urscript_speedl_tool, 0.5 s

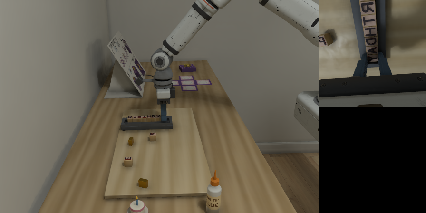R 3 486 1018, 1 100 0, -3 0 100, 23. Base. Camera 543, -1 40 92, 100 2 0

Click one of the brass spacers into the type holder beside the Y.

speedl(in_tool([0.000, 0.000, 0.000, -0.01, 0.00, 0.02]), a=5)
rq_move(153)
set_base([0.000, 0.000, 0.000])
